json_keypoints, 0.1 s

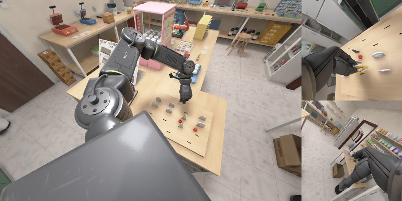R 480 -350 1312, 38 0 -92, 92 0 38, 81, tips 13 -10 103, 18 89 104, 3 90 105, -11 90 102, -24 88 86. L 460 269 968, 18 -1 -98, 58 81 10, 0, tips 12 -31 105, 20 -42 106, 5 -45 105, -8 -35 50, -17 -34 46. Base. Head 57 54. Camera 94 61 1473, 32 50 -80, 84 -55 0
{"right": {"points": [434.3, -350.1, 1422.8, 434.0, -350.0, 1292.7, 526.8, -350.3, 1331.4], "thumb": [12.6, -10.4, 103.3], "index": [17.7, 89.0, 104.3], "middle": [3.3, 89.7, 105.3], "ring": [-10.5, 89.9, 102.2], "little": [-23.7, 87.9, 85.7]}, "left": {"points": [438.4, 270.5, 1085.8, 466.1, 277.4, 968.8, 454.2, 261.0, 966.8], "thumb": [12.1, -30.6, 105.0], "index": [20.2, -42.4, 105.6], "middle": [4.7, -44.7, 105.1], "ring": [-7.9, -34.8, 50.1], "little": [-17.5, -33.6, 45.8]}, "base": [0.0, 0.0, 0.000], "head": [0.994, 0.935]}

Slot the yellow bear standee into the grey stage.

{"right": {"points": [434.0, -349.7, 1423.0, 433.7, -349.7, 1292.9, 526.6, -350.0, 1331.6], "thumb": [12.5, -10.3, 103.3], "index": [17.8, 89.0, 104.3], "ring": [-10.6, 89.9, 102.2]}, "left": {"points": [404.4, 304.2, 1090.9, 426.6, 318.9, 973.5, 421.8, 299.5, 971.9], "thumb": [13.5, -38.2, 102.9], "index": [19.0, -37.5, 103.8], "middle": [4.6, -41.9, 103.8], "ring": [-7.9, -34.9, 49.7], "little": [-17.1, -33.6, 45.8]}, "head": [0.991, 0.935]}
